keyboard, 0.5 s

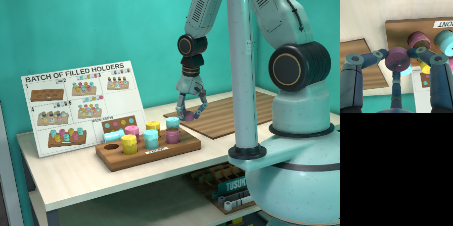R 39 481 1369, -9 99 10, -99 -10 10, 44, tips 0 -27 146, 27 16 146, -27 16 146. Base. Camera 602, -2 33 95, 100 5 0

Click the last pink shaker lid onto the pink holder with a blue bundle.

> x15 B 0 47 0.0
